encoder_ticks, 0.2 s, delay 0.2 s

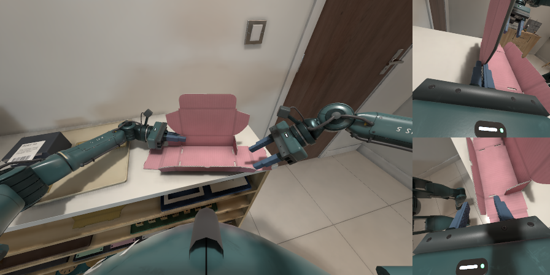R joints 96 69 -105 119 -57 49 -55, 392 -152 90, 3 70 -71, 100 -2 1, 55. L joints 56 40 -68 71 -28 63 -96, 523 92 46, -2 -99 -16, -100 2 2, 3. Torso joints 349. Base. Head 0 43. Camera 111 0 432, 73 0 -68, 0 -100 0
3143,2831,858,3396,1402,2607,1420,55,2680,2508,1269,2851,1724,2762,959,3,349,0,0,2048,2048,2538

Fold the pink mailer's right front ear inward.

3088,2900,824,3501,1317,2543,1434,55,2676,2505,1267,2845,1722,2762,954,0,349,0,0,2048,2050,2538
